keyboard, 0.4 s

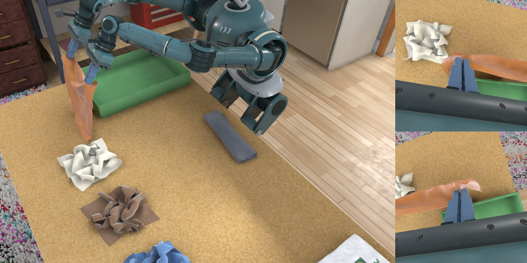R -472 745 1204, -47 84 -27, -51 0 86, 3. L -368 745 1041, -48 83 -28, -51 0 86, 2. Base. Camera 999, 0 69 73, 100 -1 0

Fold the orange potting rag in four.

R> d18 r58 w3 k1 j2 L> d15 r58 w1 k1 j1
